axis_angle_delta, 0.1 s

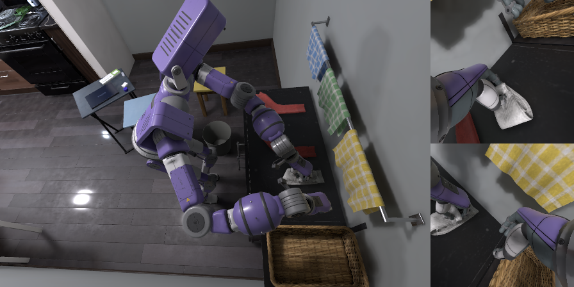R 568 -391 934, 1 0 -100, 97 24 1, 42, tips 15 18 124, 21 75 125, 4 75 125, -13 76 121. L 573 -232 825, -1 0 -100, -91 41 0, 5, tips 16 -43 120, 21 -62 124, 4 -63 124, -13 -62 122. Base. Camera 338 -596 1750, -14 52 -84, 99 3 -15

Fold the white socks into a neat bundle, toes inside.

right position: 0.0 0.0 0.0; gripper: 4.2; thumb: 0.0 0.0 0.0; index: 0.0 0.0 0.0; middle: 0.0 0.0 0.0; ring: 0.0 0.0 0.0
left position: 0.2 -0.1 0.1; gripper: 1.0; thumb: 0.0 0.6 0.3; index: 0.0 0.0 0.0; middle: 0.0 0.0 0.1; ring: 0.0 0.2 0.0
base: 0.0 0.0 0.0
